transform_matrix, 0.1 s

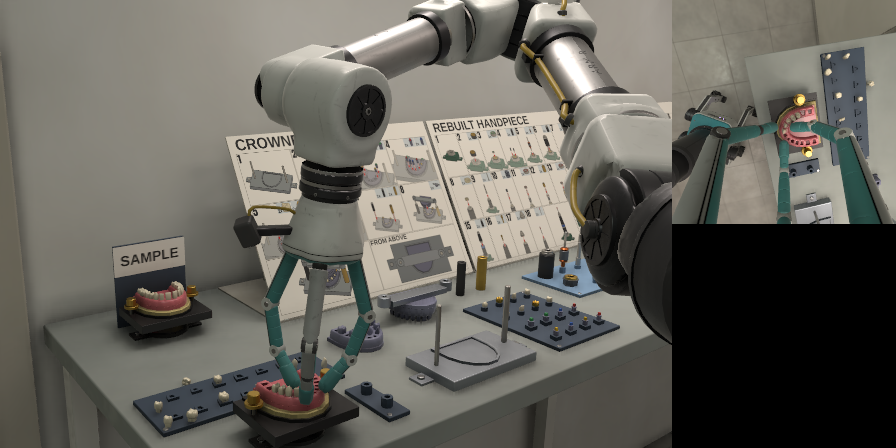R 373 -317 69, 10 -4 -99, -13 -99 3, 23, tips 0 -17 200, 15 9 200, -16 10 199. Base. Camera 390 366 417, -6 -97 -25, -100 6 1
matrix: 0.987 -0.127 0.099 0.373 -0.123 -0.992 -0.042 -0.317 0.104 0.029 -0.994 0.069; gripper: 0.023; thumb: 0.000 -0.017 0.200; index: 0.015 0.009 0.200; middle: -0.016 0.010 0.199
base: 0.000 0.000 0.000

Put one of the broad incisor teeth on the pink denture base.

matrix: 0.989 -0.109 0.099 0.376 -0.106 -0.994 -0.039 -0.319 0.103 0.028 -0.994 0.078; gripper: 0.026; thumb: 0.000 -0.018 0.200; middle: -0.020 0.011 0.201
